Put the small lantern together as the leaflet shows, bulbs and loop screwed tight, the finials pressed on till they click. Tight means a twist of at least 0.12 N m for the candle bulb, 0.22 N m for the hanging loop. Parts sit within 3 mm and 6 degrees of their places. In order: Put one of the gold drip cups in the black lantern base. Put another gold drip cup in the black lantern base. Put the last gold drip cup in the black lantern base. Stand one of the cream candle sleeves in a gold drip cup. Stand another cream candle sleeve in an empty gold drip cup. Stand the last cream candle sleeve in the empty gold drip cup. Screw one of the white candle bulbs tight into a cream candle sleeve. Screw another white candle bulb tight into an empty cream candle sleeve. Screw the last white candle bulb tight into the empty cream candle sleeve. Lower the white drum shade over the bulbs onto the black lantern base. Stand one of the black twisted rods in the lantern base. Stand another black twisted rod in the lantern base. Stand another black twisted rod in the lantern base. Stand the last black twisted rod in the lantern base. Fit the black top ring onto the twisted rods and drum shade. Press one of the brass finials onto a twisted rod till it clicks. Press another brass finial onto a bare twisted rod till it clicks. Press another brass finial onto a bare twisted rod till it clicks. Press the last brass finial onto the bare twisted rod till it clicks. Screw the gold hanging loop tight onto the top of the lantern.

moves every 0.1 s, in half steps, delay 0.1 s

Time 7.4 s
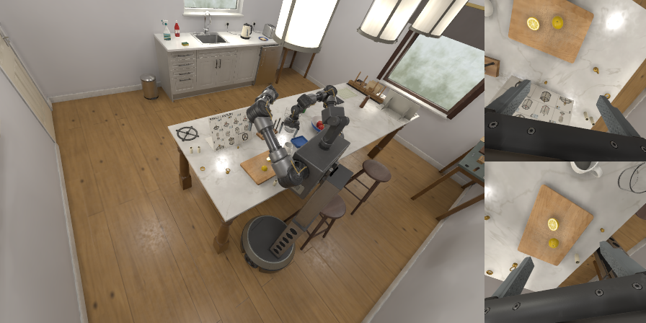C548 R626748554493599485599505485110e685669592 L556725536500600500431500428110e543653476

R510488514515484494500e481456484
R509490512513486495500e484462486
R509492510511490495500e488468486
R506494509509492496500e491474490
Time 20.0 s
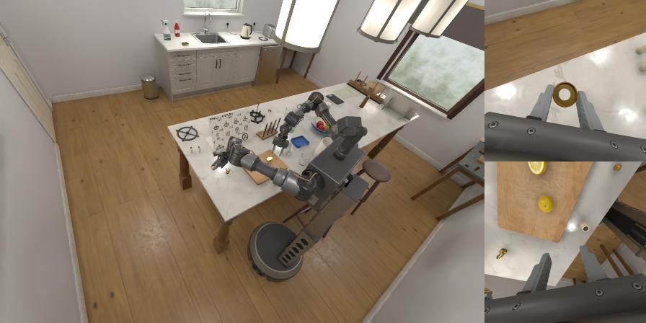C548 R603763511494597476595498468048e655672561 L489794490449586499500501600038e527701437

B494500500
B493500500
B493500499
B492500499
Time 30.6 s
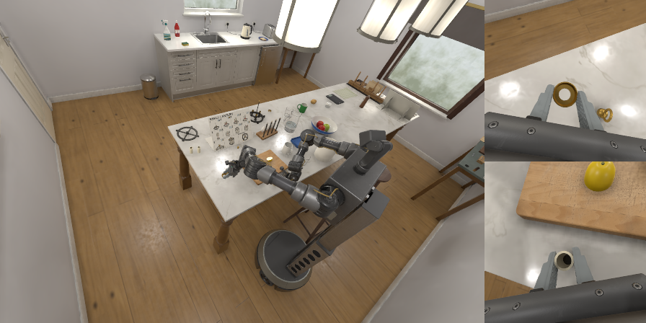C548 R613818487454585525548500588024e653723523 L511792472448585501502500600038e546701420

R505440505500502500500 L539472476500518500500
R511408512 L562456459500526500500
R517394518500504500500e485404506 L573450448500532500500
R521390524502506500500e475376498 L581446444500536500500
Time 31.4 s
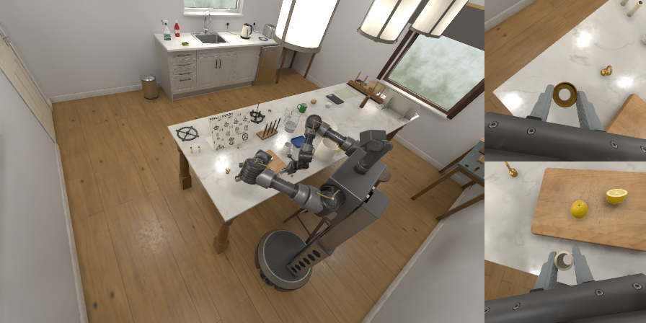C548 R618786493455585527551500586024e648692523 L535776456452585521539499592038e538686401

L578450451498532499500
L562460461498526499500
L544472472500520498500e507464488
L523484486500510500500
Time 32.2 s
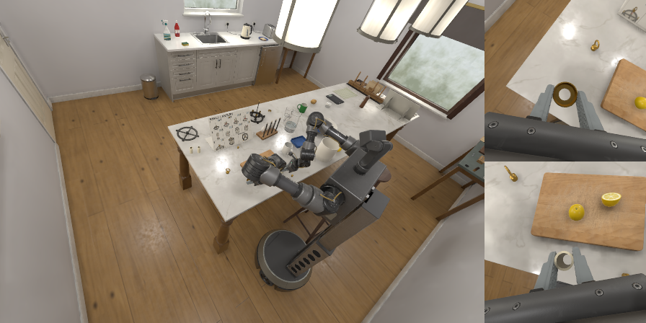C548 R619784494455585527552500585024e649685522 L551765446458585531559500581038e539672396

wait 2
B501500502
B501500507
B502500514
B502500520
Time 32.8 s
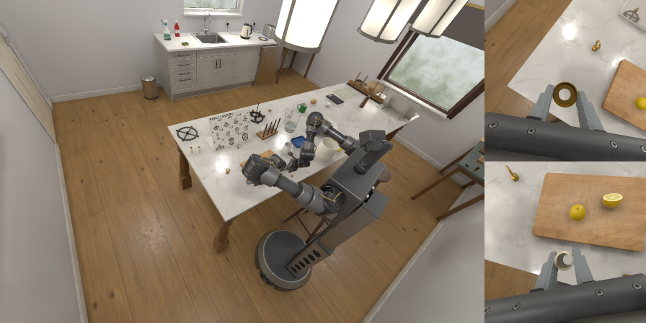C548 R618784493455585527551500586024e648685522 L551765444457585530558500581038e539672395

R497498497 B503500526
B503500532
B504500537
L500500498 B505500541
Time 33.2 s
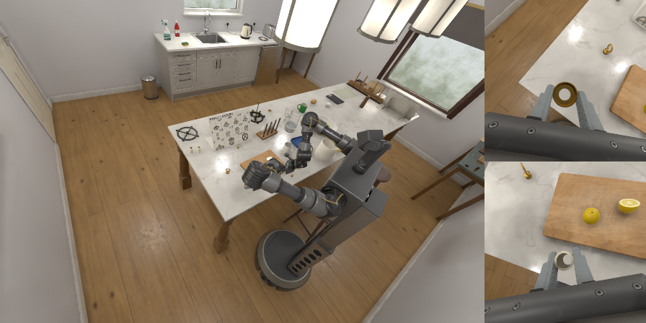C548 R609783488453585523544500590024e638685520 L547765434455585527551500586038e540672385

R500500500 B506500547
L500500498 B506500552
B506500557
B507500560
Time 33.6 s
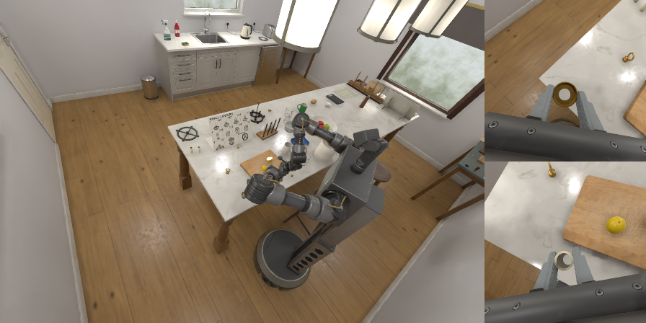C548 R597784478450585516531500595024e622685514 L542765416452585520539500592038e542672367

B508500565
B508501569
R500500500 B508501573
B509501575
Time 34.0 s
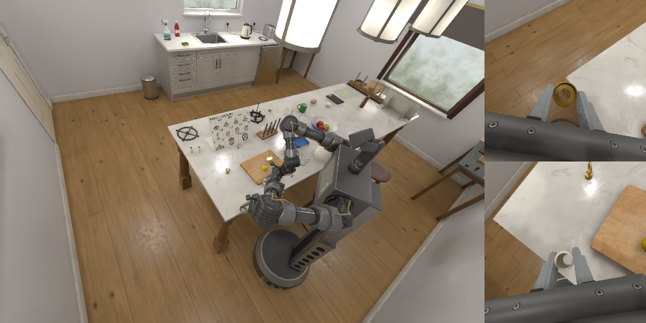C548 R582784461448585506512500599024e600685502 L540765389449585511520500598038e549672343

B509501577
R501500498500498500500 L501498498 B510501581
B510501584
B510501585
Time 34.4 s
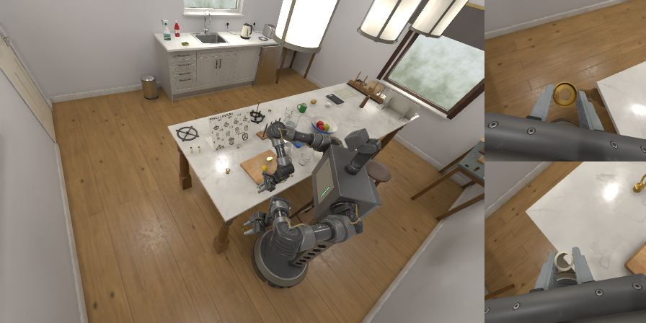C548 R568784438448585494488500599024e577685482 L545765359448585499497500600038e563672315

B510501587
L502500500 B510501587
B510501589
B510501588
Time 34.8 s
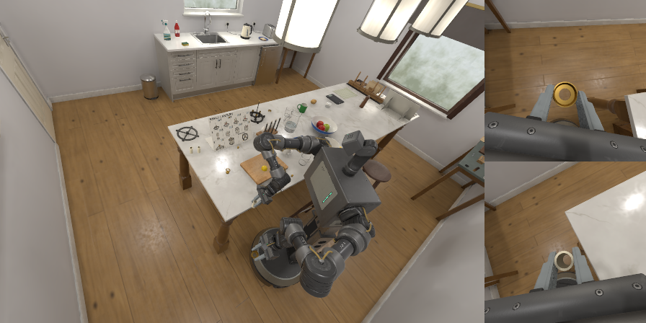C548 R560784409451585480463500593024e558686455 L557765327450585485472500596038e587672290

R500498500 B510501588
B510501588
B510501589
B510501587
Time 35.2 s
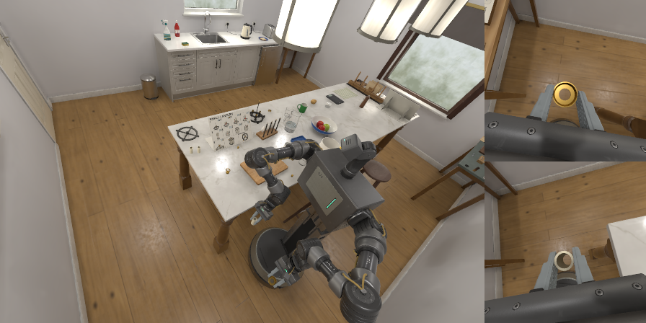C548 R559784379458585469440500580024e545685423 L578765299455585473448500585038e616672270

B510501584
B510501582
B509501580
B509501577
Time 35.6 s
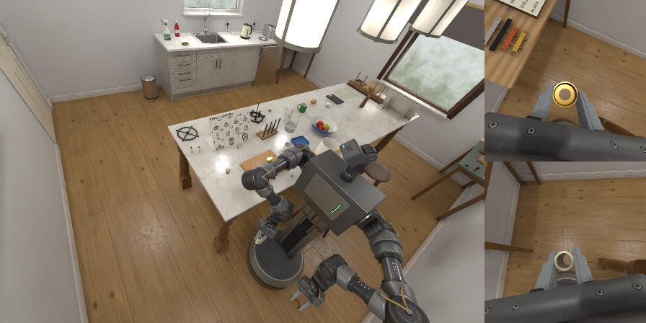C548 R566784351467585459422500563024e542685390 L605765278463585463429500570038e648672260

B509501575
B508501573
B507501567
B507501564
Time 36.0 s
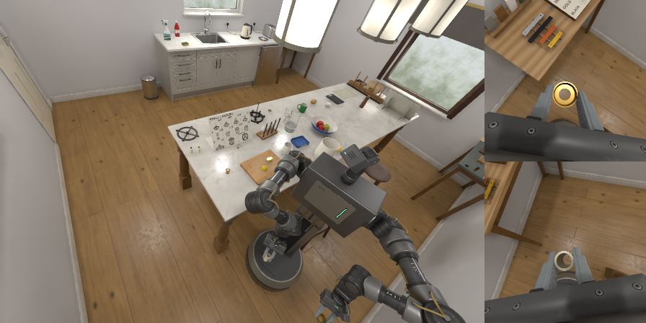C548 R578784329477585453411500545024e546685361 L631765266472585456415500553038e678672257

L499498502 B507501561
R499500502 B507501556
R499500502 B506501551
B505501545
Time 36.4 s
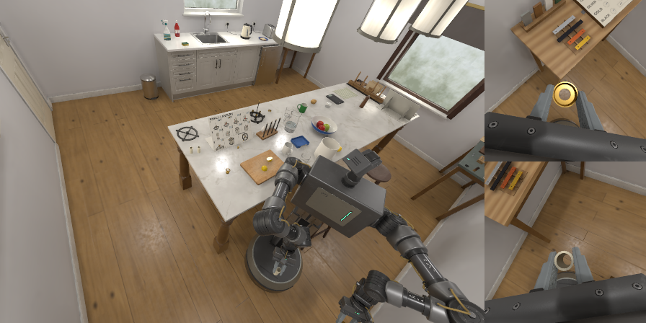C548 R590783313485585450404500529024e554685338 L653765260480585451407500537038e702672260

B504501541
B504501536
L499498502 B503501530
B503501525
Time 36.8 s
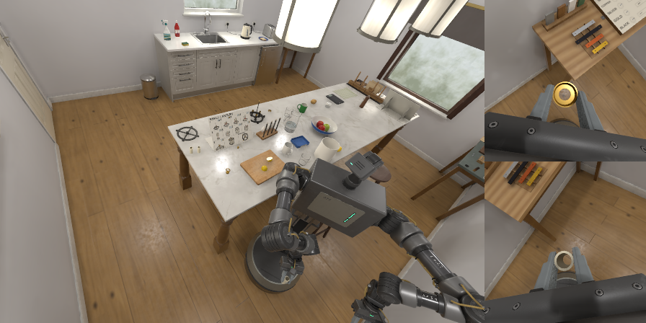C548 R600783304491585448402500518024e561685324 L669765258486585449404500527038e718672265

R498500500500502500500 B502501519
L498500500 B502501513
R497500503 L496500501 B501500507
hold
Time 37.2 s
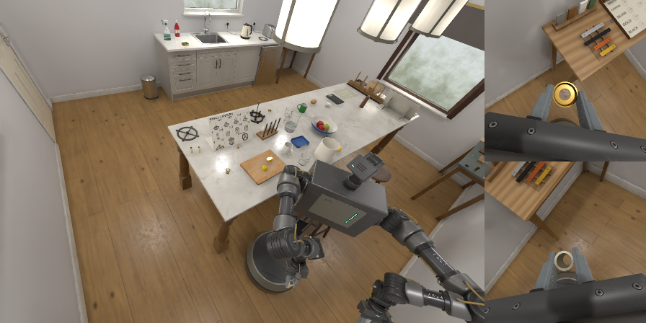C548 R604784300493585448401500513024e566685317 L675765258489585449402500522038e725672267

B503500497
B507500493
R500500498 B512500487
B516500482
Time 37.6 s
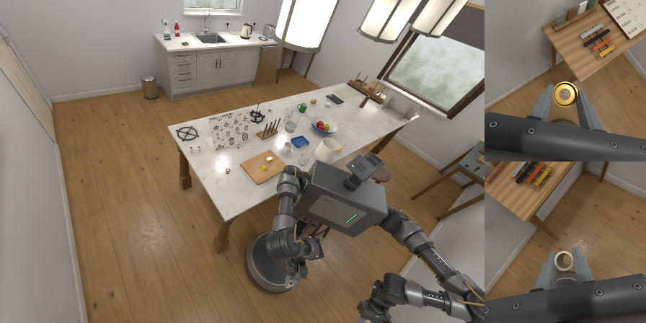C548 R603783300493585448401500514024e565685316 L674765257488585449403500522038e724672266

B521500477
B526500472
B530499468
L498500499 B533499463
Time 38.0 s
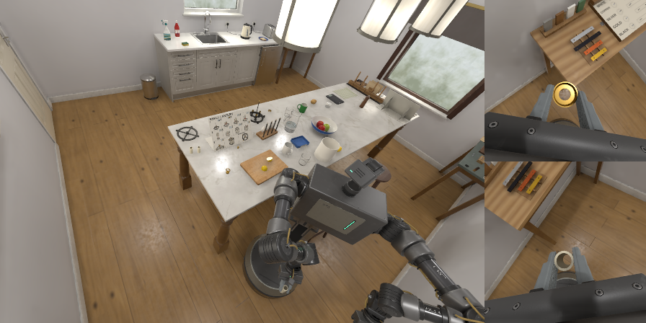C548 R593783294490585448402500520024e558685313 L662765247485585450404500528038e714672255

R496500501 B537499460
L496500499 B541498457
B545498452
B548497450
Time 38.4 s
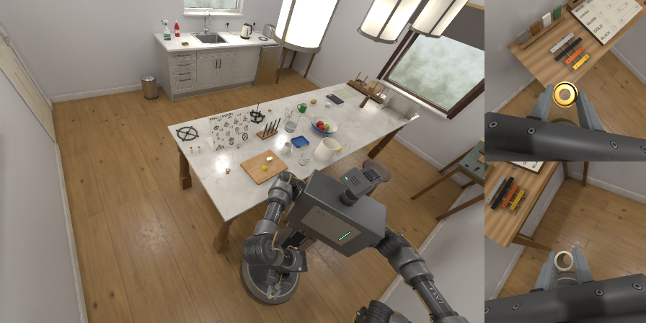C548 R576783288484585450405500530024e543685310 L638765233480585452408500538038e693672236

B552497447
B555496446
B558496444
B561496442
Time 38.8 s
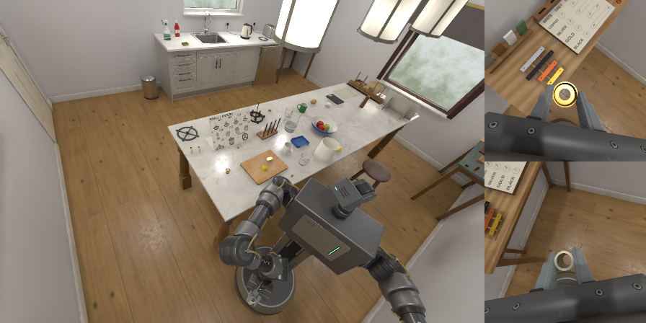C548 R550783281477585453411500545024e522685309 L603765218473585455415500552038e659672214

B563496441
B566495438
B567495437
B571495435
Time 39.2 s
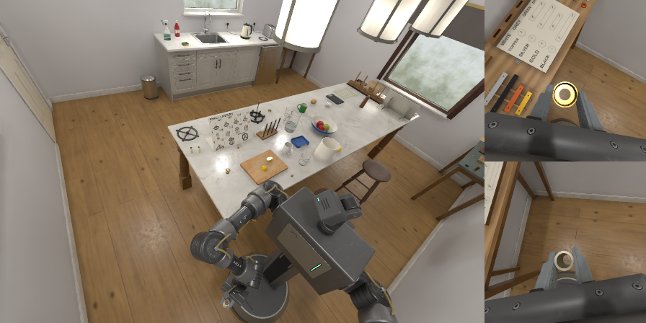C548 R518783279468585458420500560024e496685311 L560765207465585461425500567038e614672193

B571495436
B573495433
B574495432
L499498502500502500500 B575494430
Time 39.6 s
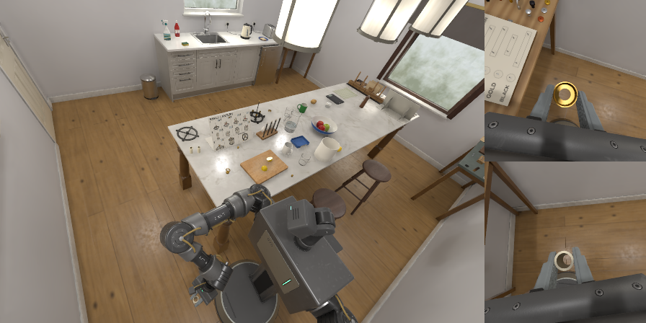C548 R483783282461585465434500575024e468685318 L509765204458585469440500580038e560672179

L497500503 B575494430
B578494429
B576495432
B577494429
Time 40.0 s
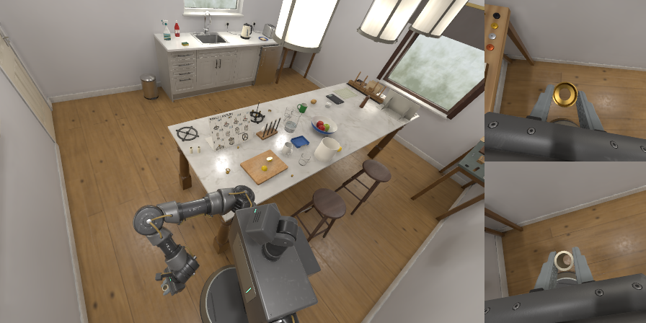C548 R447783294454585474451500587024e440685332 L456765212452585479459500591038e502672176

B576494429
B574495432
B574495432
B574495431
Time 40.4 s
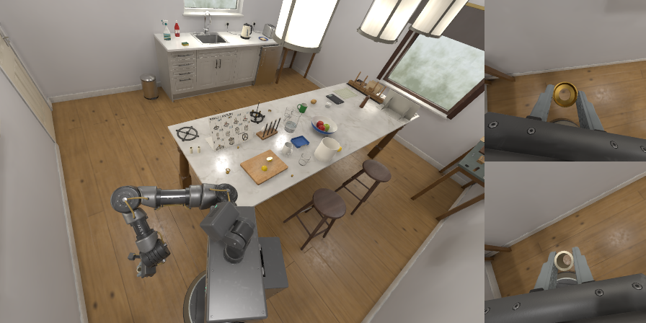C548 R414783313450585484470500595024e416685351 L406765230449585489479500598038e443672186

B572495433
B571495435
B568495437
B567495439
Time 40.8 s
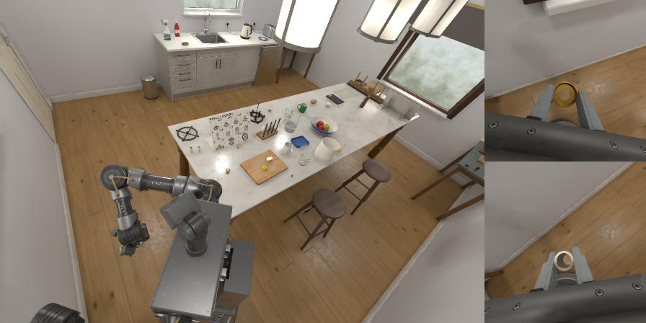C548 R388784337448585495490500600024e397685375 L363765258448585500499500600038e390672207

B565496442
B561496446
B559497448
B557497450
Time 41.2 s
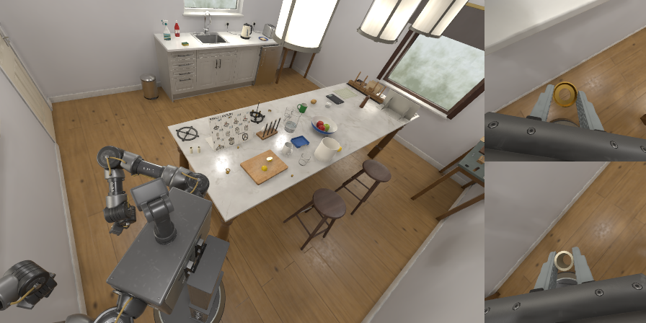C548 R369784363448585504509500600024e385685399 L330765290449585509518500598038e347672235

B553497454
B550498455
B546498461
B544498462
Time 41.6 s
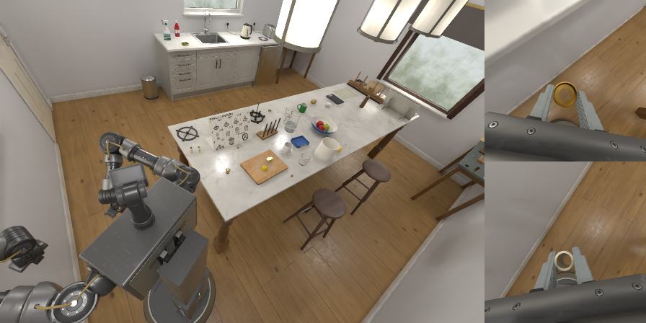C548 R357784386449585512523500597024e377685420 L308765319451585517531500595038e316672264

L503498497 B540499466
B535499471
B532499473
B528499476
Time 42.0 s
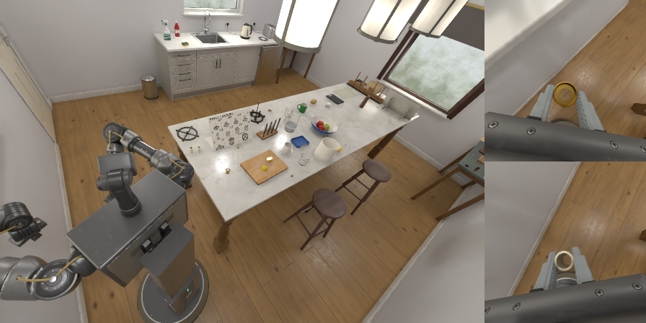C548 R350784404451585517533500594024e374685436 L294765343453585522542500591038e295672288

B523500482
R501498496 L503498495500498500500 B519500485
R501498496 B515500488
B510500490
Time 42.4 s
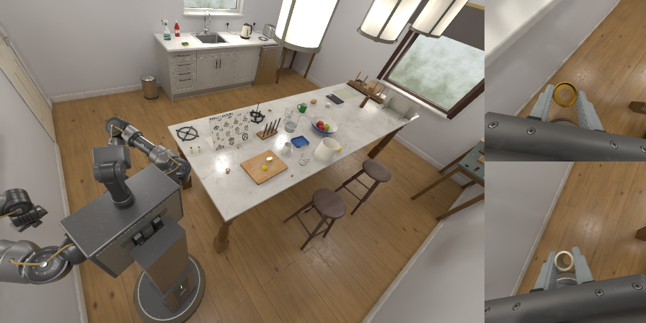C548 R347784414452585520538500592024e373685446 L288765356454585524546500589038e284672303

B506500493
hold
B503500497
L502498500 B507500496
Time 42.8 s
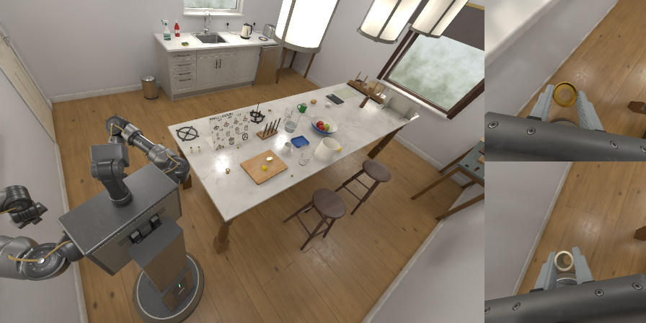C548 R346783416452585521540500592024e372685448 L286765359454585525547500588038e281672307

B513500495
B517500495
B522500496
B527500495
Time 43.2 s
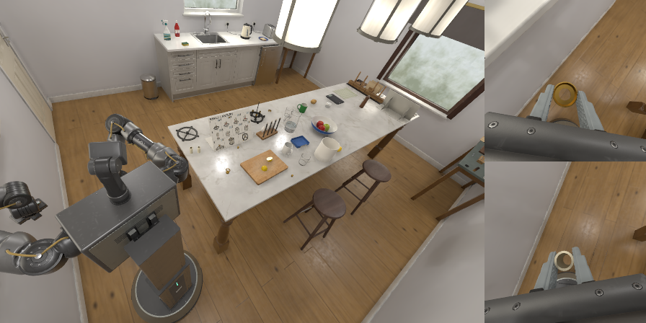C548 R343783421452585522541500591024e370685452 L282765365454585526549500587038e277672313

B532500494
B535500493
B539500492
B544500489
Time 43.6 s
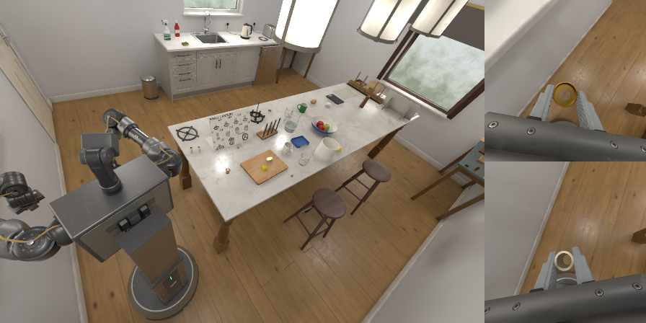C548 R335783431453585523543500590024e363685461 L272765377455585527551500586038e267672324

B548500488
B551500486
B555499485
B559499483
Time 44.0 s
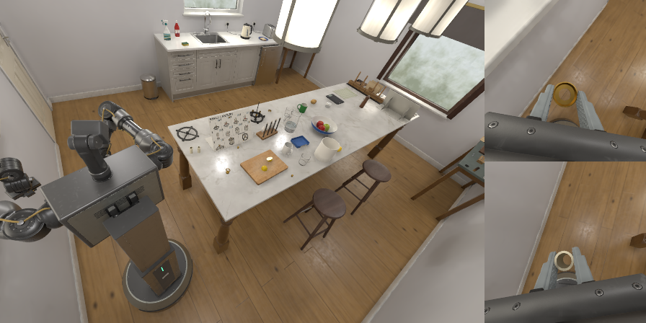C548 R322783447454585524547500588024e352685476 L258765395456585528554500584038e251672342

B562499484
B564499484
B567499482
B569499482
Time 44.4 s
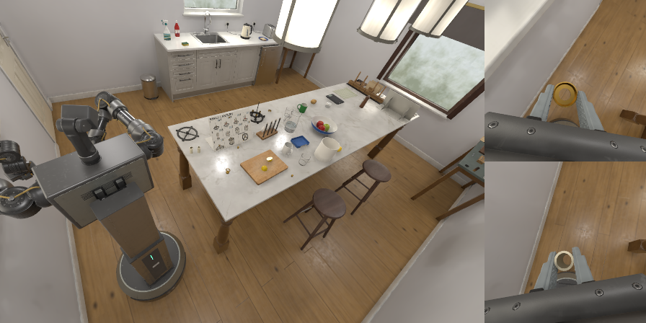C548 R307783469455585527551500586024e339685496 L241765420458585530558500581038e232672367

B571499481
B573499480
B574499480
B575499480
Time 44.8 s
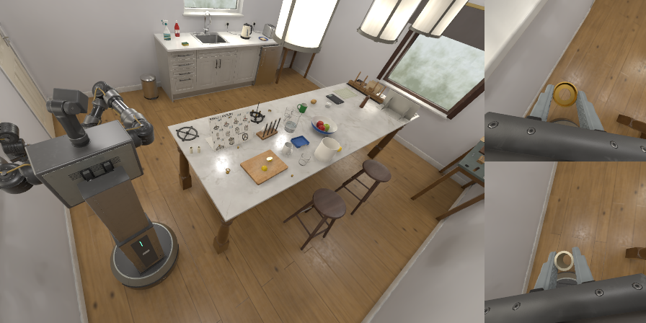C548 R292783495456585529556500583024e325685519 L222765450459585533562500578038e211672396

L500500502 B574499479
B576498479
B575498479
B575499481
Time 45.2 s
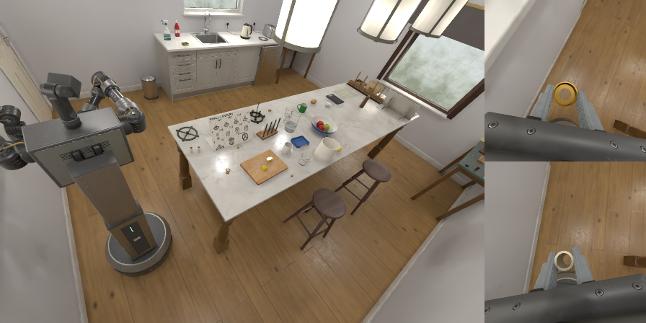C548 R277783523458585532561500579024e311685545 L205765482462585535567500574038e190672430

B574499482
B575499480
B573498479
B571499481
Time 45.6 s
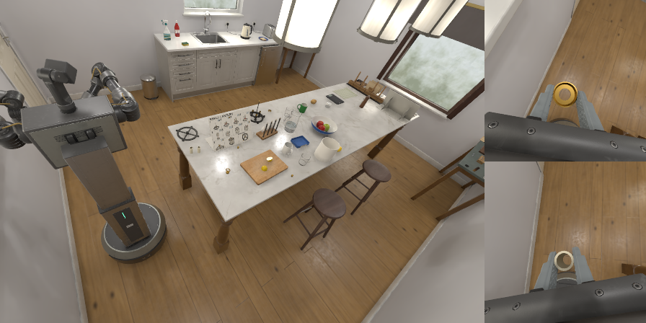C548 R264783551460585534565500576024e299685572 L190765515464585537571500570038e172672463

B570499482
B566499483
B565499481
B563499484
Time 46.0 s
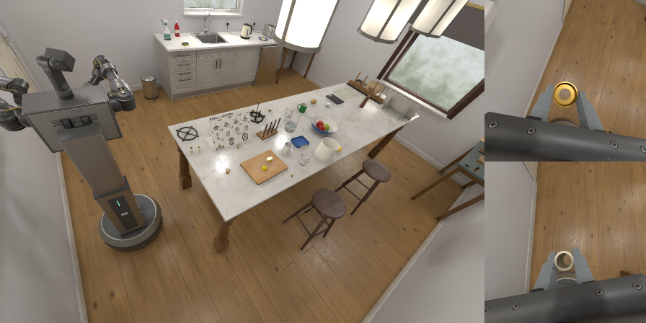C548 R253784579462585536569500572024e290685597 L177765546466585539575500566038e157672496

B560499484
L500500500 B556499485
B552499486
B549499487
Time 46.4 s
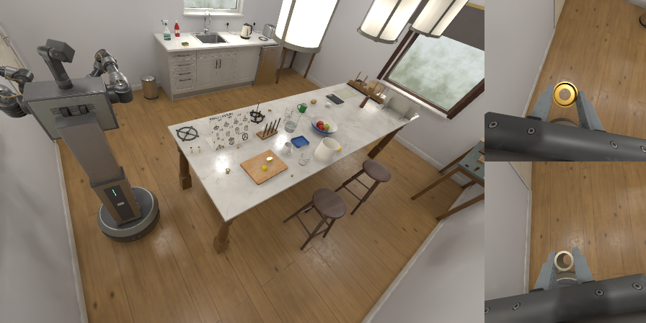C548 R245784603464585538572500569024e283685619 L168765574468585541578500563038e145672525

B545499488
B542499490
B537499492
B533499492
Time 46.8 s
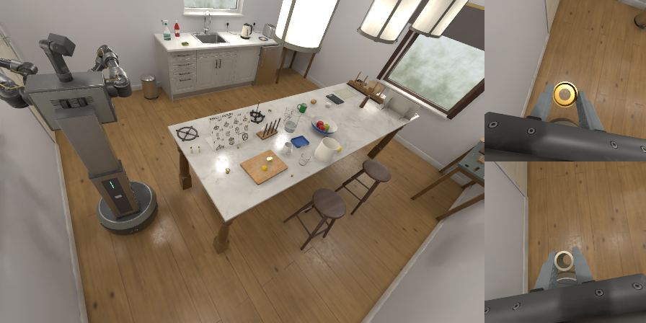C548 R241783620465585539575500566024e278685637 L162765594469585542580500560038e137672547

B528500493
B524500495
B519500496
B514500495
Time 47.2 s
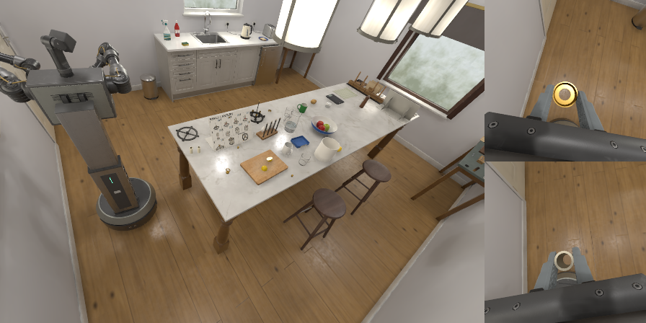C548 R237784631466585540576500565024e275685648 L158765607470585542581500558038e132672561

B509500496
B505500497
B503500497
B504500494
